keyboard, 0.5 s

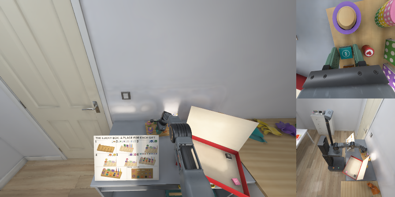R 94 753 628, -34 94 -5, -17 -1 99, 39. Base. Camera 808, 0 53 85, 100 0 0

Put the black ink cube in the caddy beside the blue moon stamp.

> d53 r43 s17 k2 e12 l1
